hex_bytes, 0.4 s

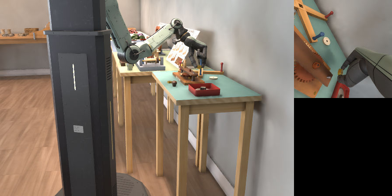R 294 305 1640, 6 87 -49, 99 1 13, 11, tips 19 35 149, 21 76 150, 8 54 76, -13 52 67. Base. Camera 1216, 0 29 96, 100 1 0

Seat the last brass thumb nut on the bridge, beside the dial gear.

7629A48CA7F1B967E7FFF800800800800800800800800800800800800800800800
